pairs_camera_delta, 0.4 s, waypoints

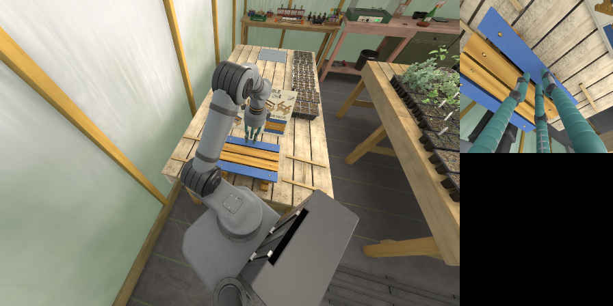R 114 -73 841, -1 58 81, 24 -79 57, 30. Base. Camera 835, 0 -59 -81

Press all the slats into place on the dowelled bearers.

position x=-80 y=-17 z=+12 rotation rx=+0.0 ry=+0.3 rz=-0.1 | base forward=+0 left=+0 turn_left=+0.0
